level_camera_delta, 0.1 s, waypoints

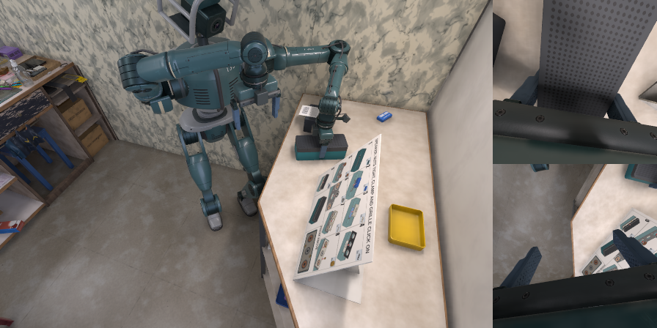R 3 494 626, 0 100 0, 92 0 40, 110. L 263 795 798, -1 100 0, -1 0 -100, 81. Base. Camera 830, -4 74 67, 100 6 0

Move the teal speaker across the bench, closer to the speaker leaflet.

R500500500 L500500500500500501510 B500500500
